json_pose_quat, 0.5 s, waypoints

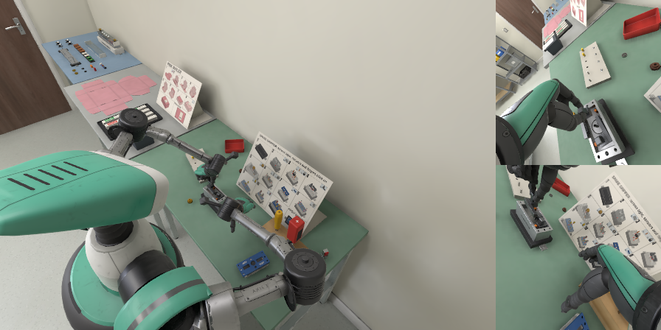R 396 69 133, 0 0 -100, 88 48 0, 96, tips 15 -12 123, 21 106 124, 4 106 125, -13 107 122, -28 104 102. L 423 311 123, 1 0 -100, 1 -100 0, 0, tips 16 -35 124, 17 -56 126, 7 -45 63, -10 -43 56, -22 -42 51. Base. Camera 26 -442 1036, 45 55 -70, 77 -64 -1
{"right": {"position": [0.396, 0.069, 0.133], "rotation": [0.000, 0.511, 0.860, 0.002], "gripper": 0.096, "thumb": [0.015, -0.012, 0.123], "index": [0.021, 0.106, 0.124], "middle": [0.004, 0.106, 0.125], "ring": [-0.013, 0.107, 0.122], "little": [-0.028, 0.104, 0.102]}, "left": {"position": [0.423, 0.311, 0.123], "rotation": [0.001, 1.000, 0.005, 0.007], "gripper": 0.000, "thumb": [0.016, -0.035, 0.124], "index": [0.017, -0.056, 0.126], "middle": [0.007, -0.045, 0.063], "ring": [-0.010, -0.043, 0.056], "little": [-0.022, -0.042, 0.051]}, "base": [0.000, 0.000, 0.000]}

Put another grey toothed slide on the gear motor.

{"right": {"position": [0.395, 0.070, 0.133]}, "left": {"position": [0.422, 0.312, 0.112], "rotation": [-0.013, 1.000, 0.019, -0.020], "thumb": [0.019, -0.056, 0.116], "index": [0.020, -0.034, 0.117], "ring": [-0.011, -0.043, 0.056]}}
